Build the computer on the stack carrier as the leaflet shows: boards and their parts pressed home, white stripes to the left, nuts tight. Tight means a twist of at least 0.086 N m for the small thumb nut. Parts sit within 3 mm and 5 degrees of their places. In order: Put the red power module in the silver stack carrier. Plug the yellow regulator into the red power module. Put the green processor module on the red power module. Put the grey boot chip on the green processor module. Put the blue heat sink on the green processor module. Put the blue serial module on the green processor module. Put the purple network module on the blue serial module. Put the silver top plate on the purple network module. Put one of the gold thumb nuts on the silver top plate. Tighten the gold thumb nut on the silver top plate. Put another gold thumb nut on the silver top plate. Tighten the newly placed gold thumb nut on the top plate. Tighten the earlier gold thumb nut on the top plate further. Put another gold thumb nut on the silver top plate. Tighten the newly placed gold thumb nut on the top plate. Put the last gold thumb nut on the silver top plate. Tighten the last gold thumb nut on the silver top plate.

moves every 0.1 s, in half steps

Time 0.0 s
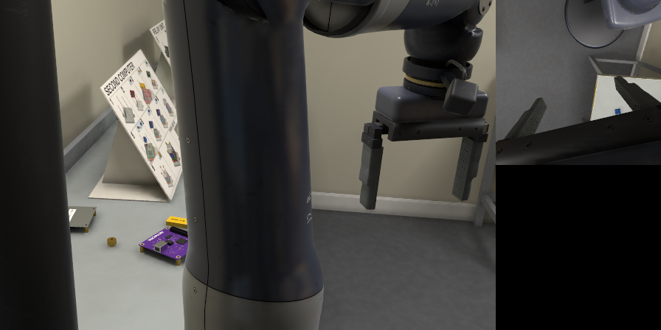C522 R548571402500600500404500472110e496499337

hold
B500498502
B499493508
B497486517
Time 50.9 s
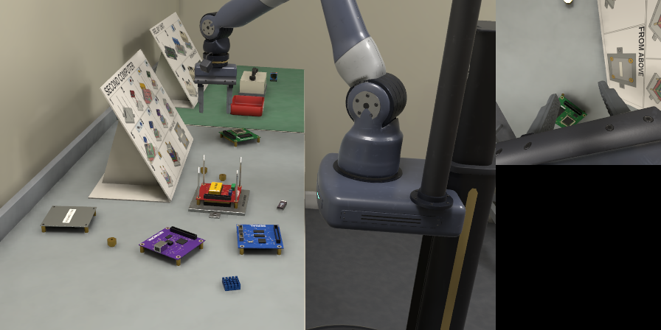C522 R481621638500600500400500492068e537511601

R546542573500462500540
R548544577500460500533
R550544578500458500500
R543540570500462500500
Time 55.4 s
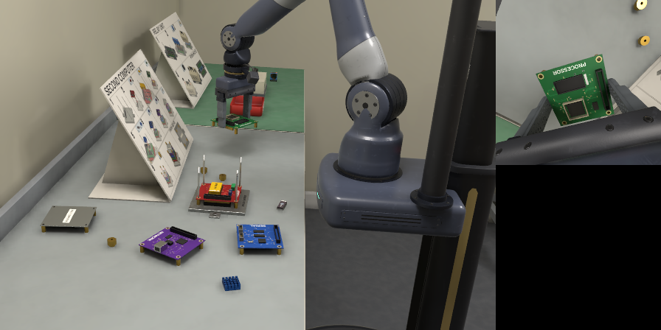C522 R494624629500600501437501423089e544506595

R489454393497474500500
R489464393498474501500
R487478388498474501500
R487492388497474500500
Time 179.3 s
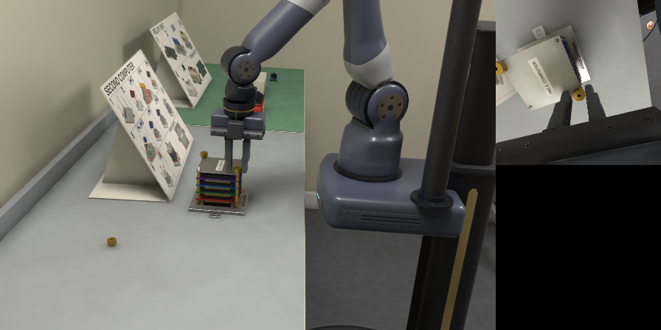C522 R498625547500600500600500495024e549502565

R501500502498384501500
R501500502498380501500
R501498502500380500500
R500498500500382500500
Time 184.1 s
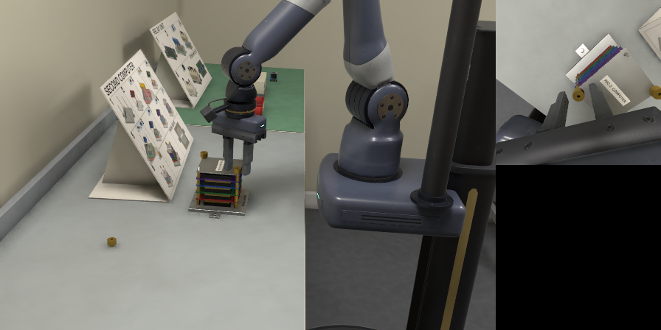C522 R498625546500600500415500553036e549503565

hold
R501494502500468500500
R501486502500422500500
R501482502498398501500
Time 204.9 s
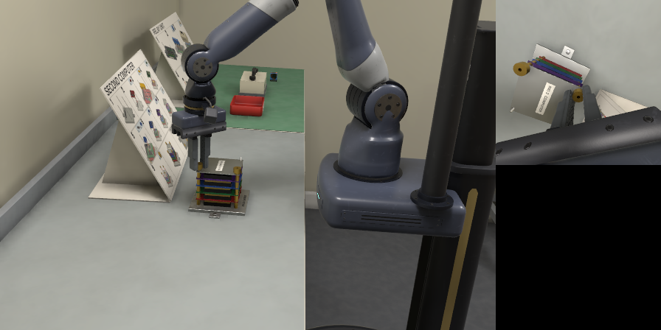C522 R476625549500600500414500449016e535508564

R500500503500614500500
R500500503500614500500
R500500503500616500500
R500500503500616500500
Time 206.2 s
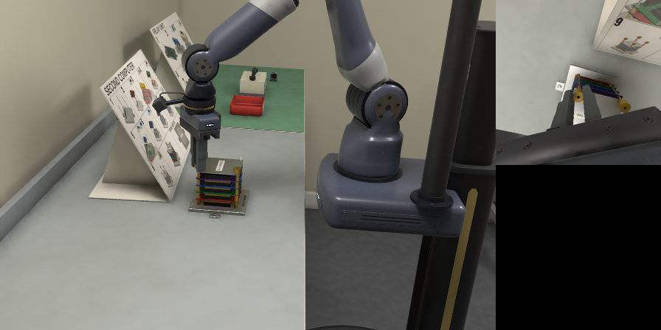C522 R476625549500600500452500588016e535508564

R500498503500466500507
R500498503500434500500
R500500503500402500500
R500500503500386500500
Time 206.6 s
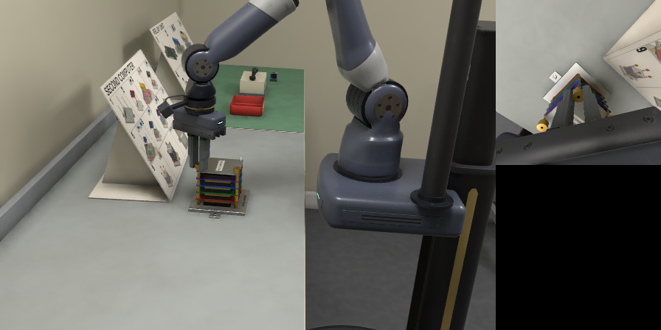C522 R476625549500600500412500548020e535508564

R500500503500384500500
R501498502500384500500
R503498500500386500500
R503498500500386500500
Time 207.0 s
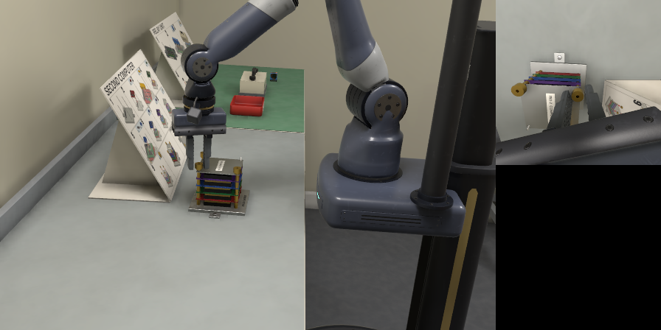C522 R476625549500600500407500464023e535508564

R501500502500384500500
R501500502500386500500
R501498502500388500500
R501498502500386500500
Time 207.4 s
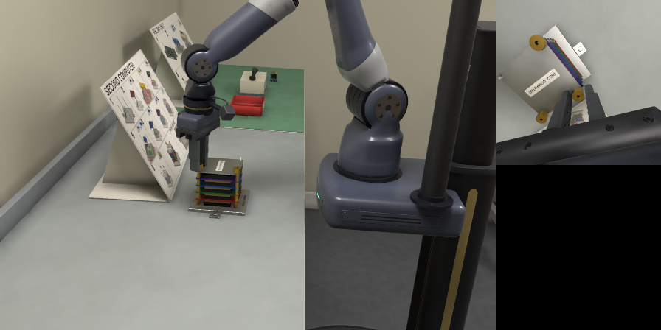C522 R476625549500600500468500405023e535508564

R501500502500388500500
R501500502500386500500
R501498502500384500500
R501498502500386500500
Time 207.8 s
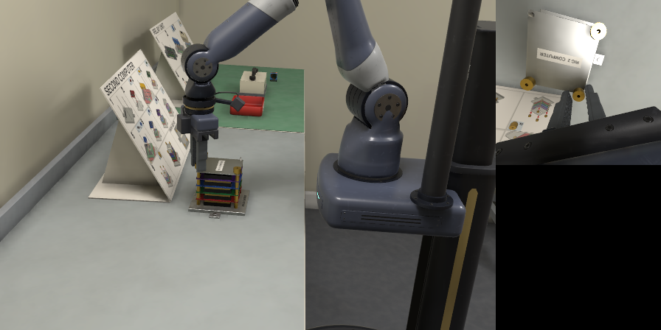C522 R476625549500600500551500414023e535508564

R501498502500388500500
R501500502500386500500
R501500502500384500500
R501500502500386500500
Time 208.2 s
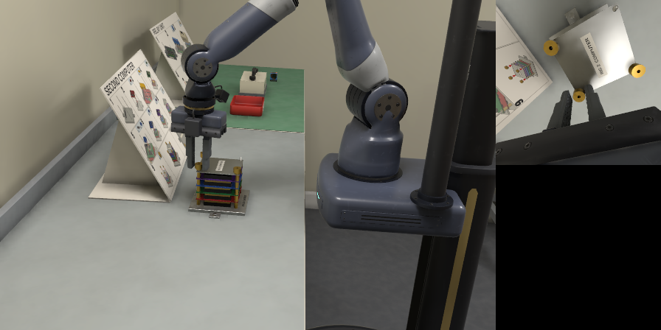C522 R476625549500600500599500484023e535508564

R501498502500386500500
R501498502500386500500
R501498502500388500500
R501500502500386500500
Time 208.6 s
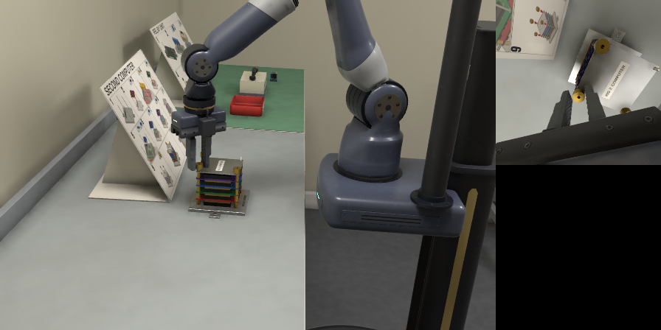C522 R476625549500600500576500565023e535508564

R501500502500388500500
R503498500500386500500
R502498499500394500500
R501498502500434500500
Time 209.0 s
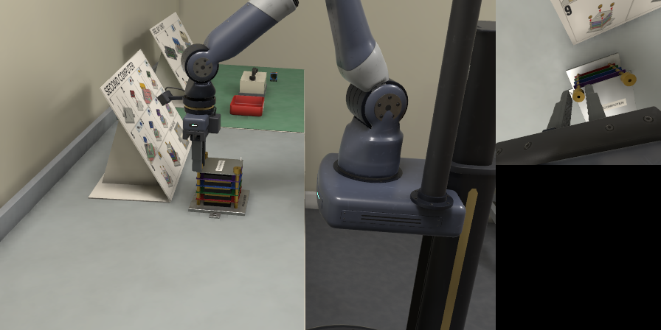C522 R476625549500600501507500600023e535508564

R501500502500478500500
hold
hold
R501498502500514500485
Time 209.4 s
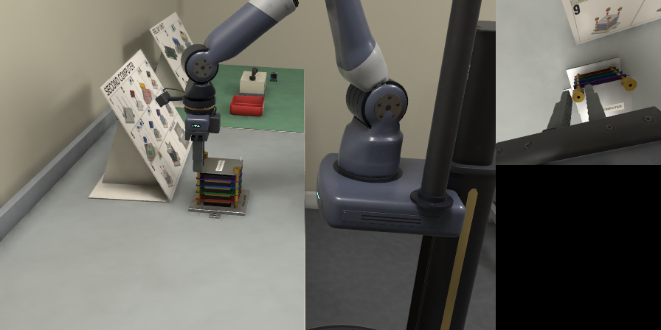C522 R476625549500600501504499600023e535508564

R501498502500534500500
R501498502498566501500
R501500502498598501500
R501500502500612500500
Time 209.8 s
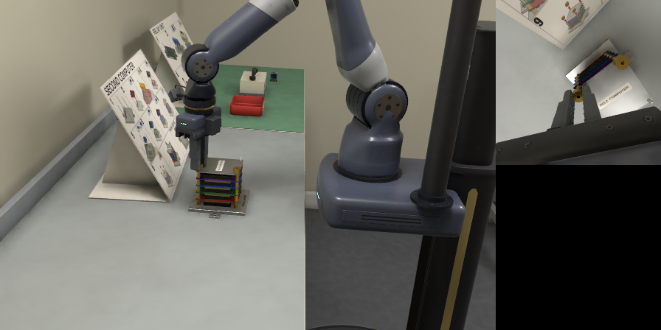C522 R476625549500600500558500581016e535508564

R501500502500614500500
R501498502500614500500
R500498500500614500500
R500498500500614500500
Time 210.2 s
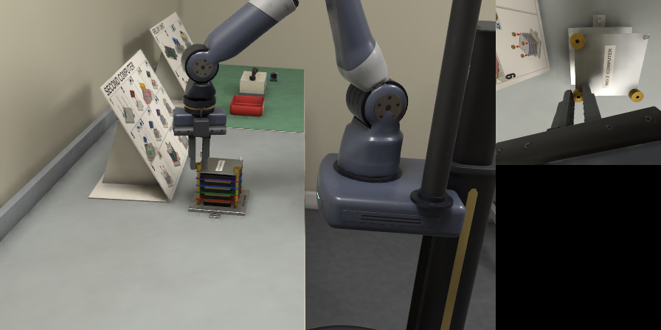C522 R476625549500600500600500508016e535508564

R500498500500612500500
R500498500500612500500
R498498501500612500500
R498498501500614500500
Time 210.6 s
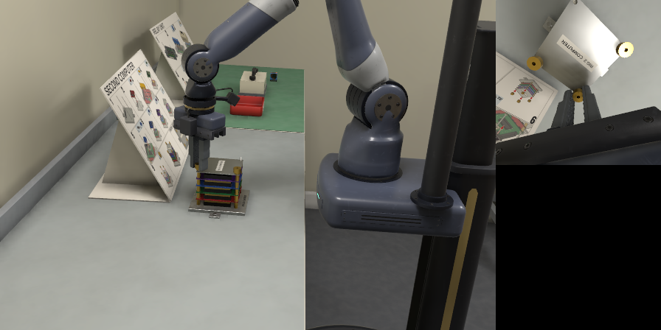C522 R477625549500600500571500430016e535508564

R498498501500614500500
R498498501500614500500
R498498501500614500500
R498498501500614500500
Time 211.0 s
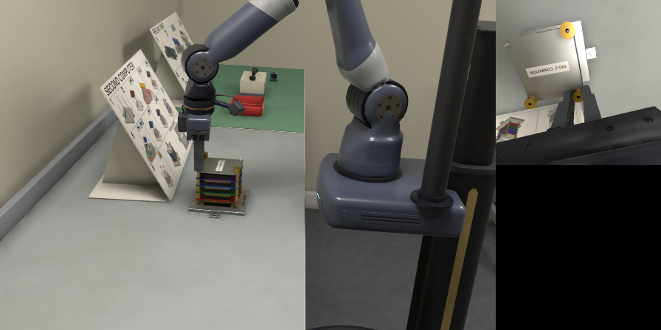C522 R477625549500600500493500400016e535508564

R498498501500612500500
R498498501501614502500
R498498501501614502500
R500498503500614500500
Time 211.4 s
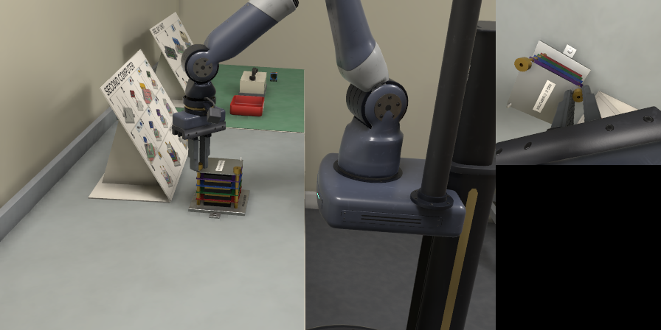C522 R477625549500600500419500441016e535508564

R500498503500614500500
R500498503500614500500
R500498503500614500500
R500498503500614500500
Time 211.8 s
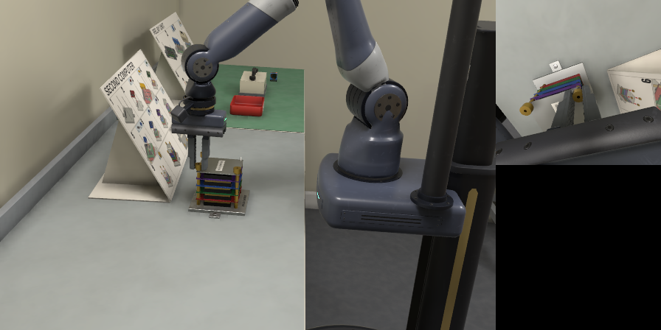C522 R476625549500600500401500513016e535508564

R500498503500614500500
R500498503502614499500
R500498503502604499500
R500498503500566500500
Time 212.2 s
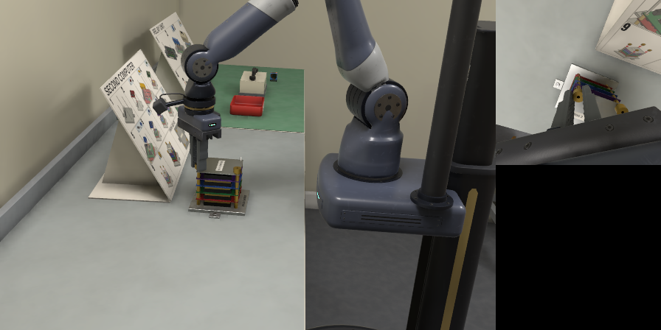C522 R476625549500600500449500586016e535508564

hold
hold
R500498503500500500500
hold
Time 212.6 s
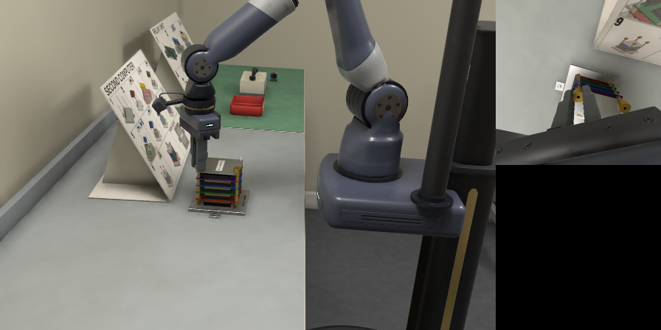C522 R476625549500600500453500588016e535508564

hold
R501498502500486500510
R501498502500466500508
R501498502500430500500
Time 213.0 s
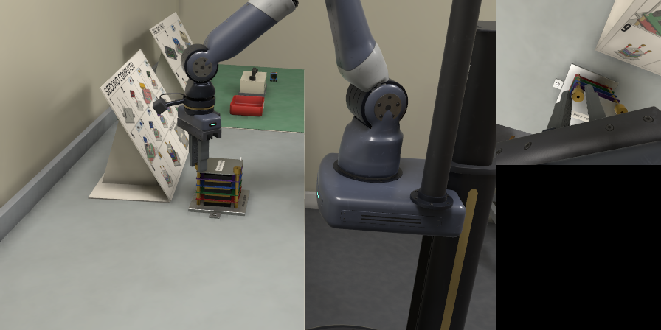C522 R476625549500600500437500578024e535508564

R501498502500398500500
R501500502500386500500
R501500502500384500500
R501498502500384500500
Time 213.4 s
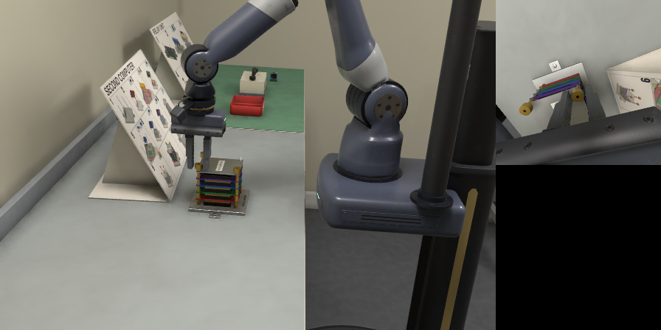C522 R476625549500600500400500502024e535508564

R501498502500382500500
R501500502500384500500
R501500502500382500500
R501498502499382498500
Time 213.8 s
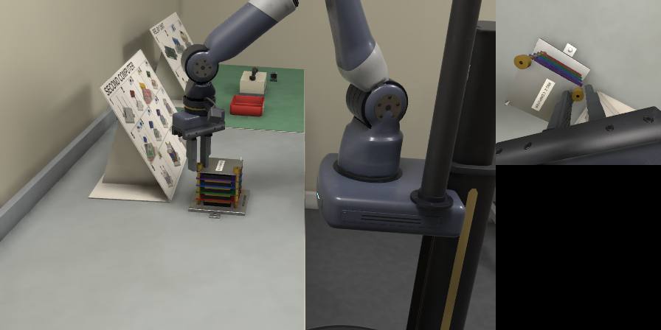C522 R476625549500600501435500424024e535508564

R501498502499384498500
R501500502500382500500
R501500502500384500500
R501498502500382500500
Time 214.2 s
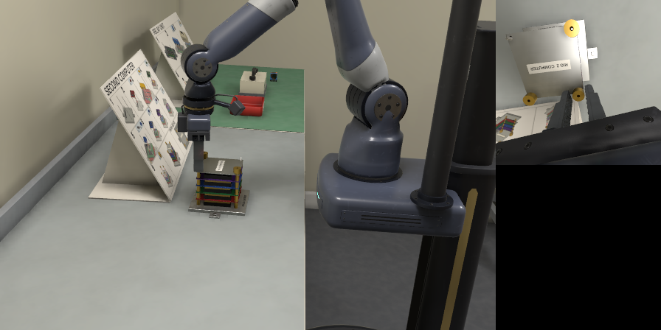C522 R476625549500600500519500402024e535508564

R501498502500382500500
R503498500500382500500
R503500500500382500500
R501500502500382500500
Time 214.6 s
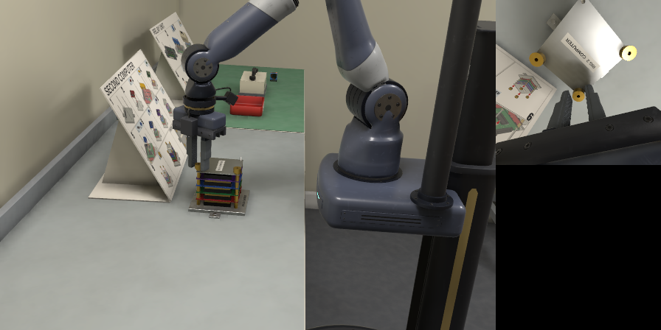C522 R476625549500600500589500454024e535508564

R501498502500382500500
R501498502500382500500
R501500502500382500500
R501500502500384500500
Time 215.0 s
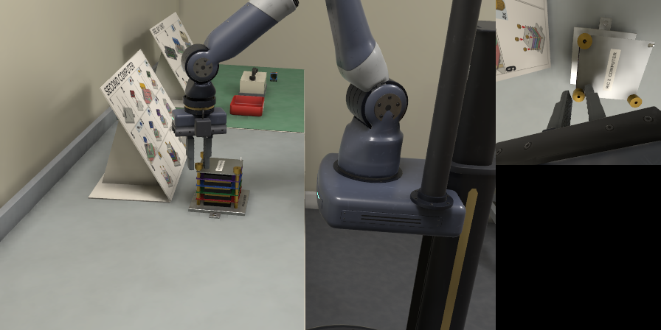C522 R476625549500600500592500540024e535508564

R501498502500382500500
R501498502500382500500
R501498502500390500500
R501500502500432500500
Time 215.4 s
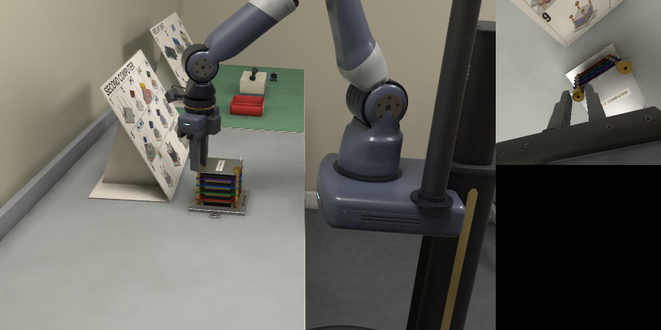C522 R476625549500600500533500594024e535508564

R500500500500478500500
hold
R501498502
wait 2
R501500502500514500485
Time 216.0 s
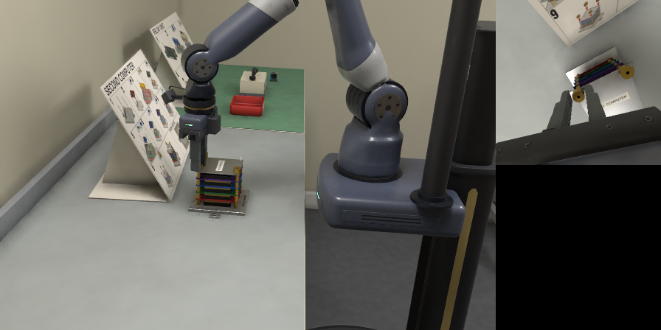C522 R476625549500600500529500596024e535508564

R501500502500532500500
R501498502500568500500
R501498502498600501500
R501498502498616501500
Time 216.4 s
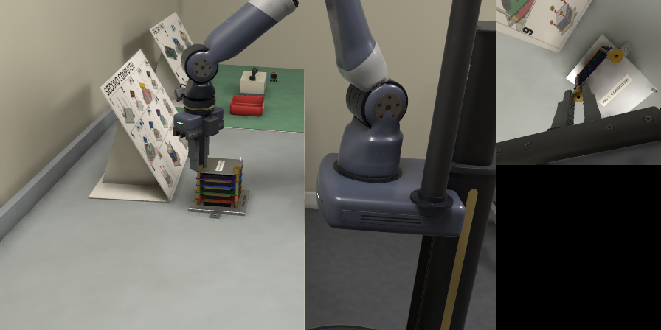C522 R476625549500600500571500571016e535508564

R500498500500616500500
R500498500500616500500
R500498500500618500500
R500498500500616500500
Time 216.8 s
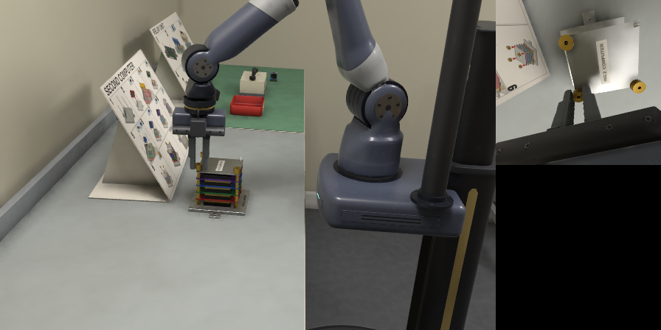C522 R476625549500600500599500490016e535508564

R500498500500618500500
R500498500500618500500
R498498501500616500500
R498498501500618500500
